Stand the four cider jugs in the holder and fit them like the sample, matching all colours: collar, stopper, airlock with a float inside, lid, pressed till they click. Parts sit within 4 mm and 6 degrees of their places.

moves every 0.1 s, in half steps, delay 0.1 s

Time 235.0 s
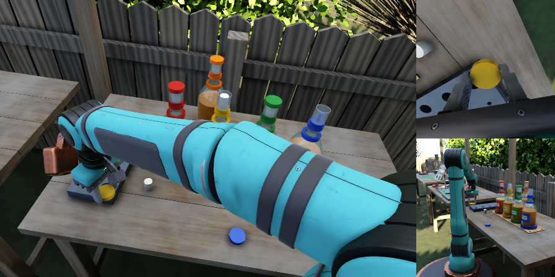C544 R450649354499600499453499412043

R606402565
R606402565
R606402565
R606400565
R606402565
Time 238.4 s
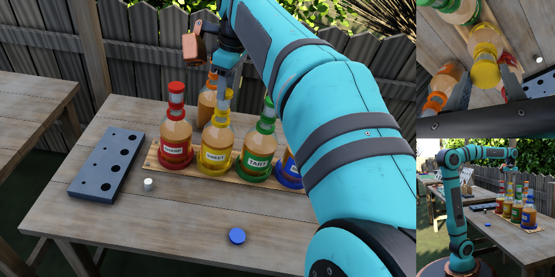C544 R520602398500600500453499411043

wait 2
R500506498
R500514498
R500522498
R500528500
hold
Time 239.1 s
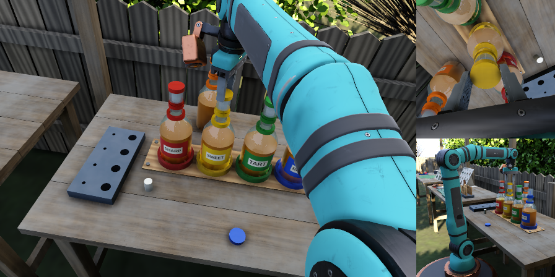C544 R520603398500600500453500411043

R500526500500500500500
hold
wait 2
R500510498
R500498498
R500494498
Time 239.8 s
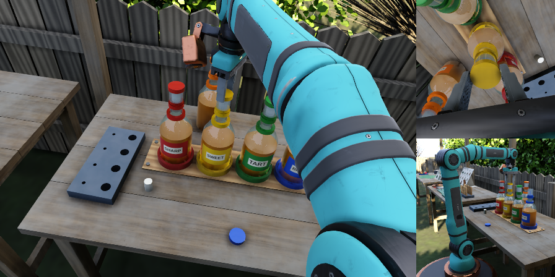C544 R520603398500600500453500411043

hold
hold
hold
R499494496500498500513
hold
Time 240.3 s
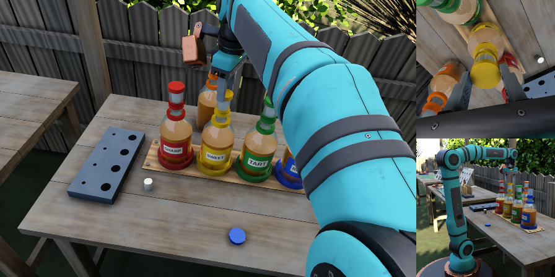C544 R520603398500600500454500411051

hold
R500498498
R500498498
R498488498
R493478495
R478466486
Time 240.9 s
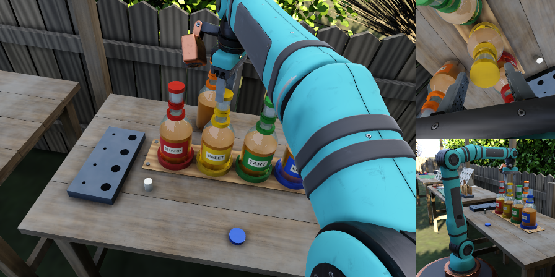C544 R519601398500600500454500411056

R460462474
R434470461
R416488450500500500484
R401516443
R397540440
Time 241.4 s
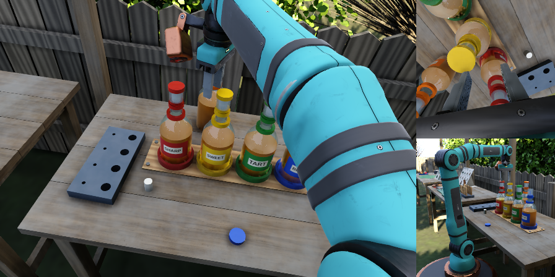C544 R507598391500600500454500411040

R395560440
R397574440
R401584441
R407590444
R418600450
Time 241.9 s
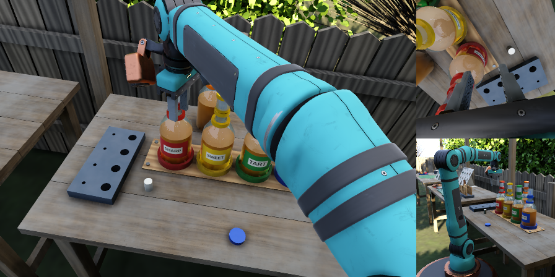C544 R489610381501600500454501411040

R429610456
R442622465
R453628471
R460634474
R464634477
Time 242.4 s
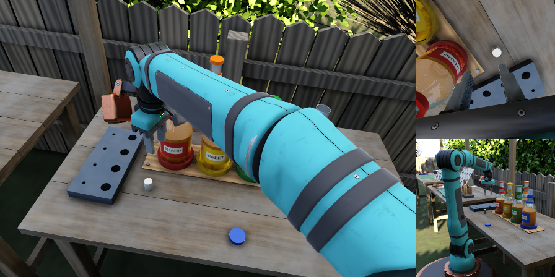C544 R475635373501600500454500411040

R469626480
R475612483
R482586486
R490562490
R495534493
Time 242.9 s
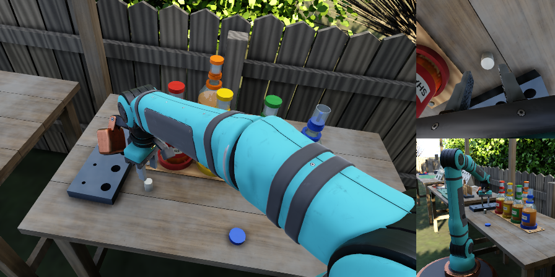C544 R470656370500600500454500411040

hold
R500504498
hold
hold
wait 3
R500514498
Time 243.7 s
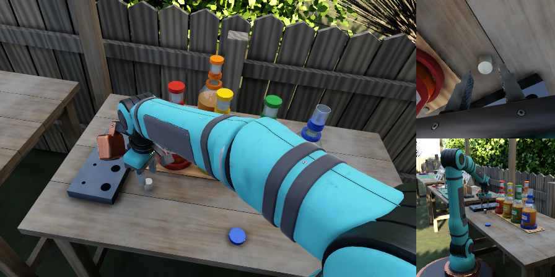C544 R470658370500600500454500411040

R500530498
R500536498
R502528498
R502514498
hold
